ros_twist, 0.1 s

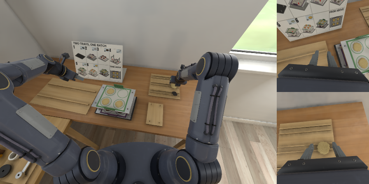R 629 -307 54, 49 -9 -87, -18 -98 0, 64. L 558 379 196, 43 -26 -87, -52 -86 0, 28. Base. Camera 47 0 719, 60 -1 -80, -1 -100 0

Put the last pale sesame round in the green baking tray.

right_twist: {linear: {x: -0.005, y: -0.008, z: -0.075}, angular: {x: 0.00, y: 0.00, z: 0.00}}
right_gripper: {position: 0.064}
left_twist: {linear: {x: 0.000, y: 0.000, z: 0.000}, angular: {x: 0.00, y: 0.00, z: 0.00}}
left_gripper: {position: 0.028}
cmd_vel: {linear: {x: 0.000, y: 0.000}, angular: {z: 0.00}}
